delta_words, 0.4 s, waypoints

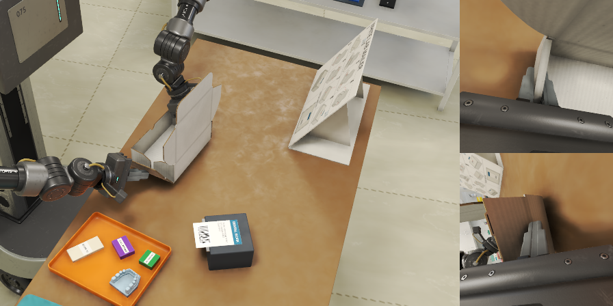R -149 1170 1046, 68 50 53, -24 84 -48, 0. L -9 1218 1292, 45 85 -27, -46 -4 -89, 9. Base. Camera 2067, 5 71 70, 100 -7 0

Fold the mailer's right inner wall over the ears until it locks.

R right 3 down 5 away 1 tipnear 2 cw 1 open 1 L left 2 near 2 tipaway 2 cw 1 tipright 1 close 9
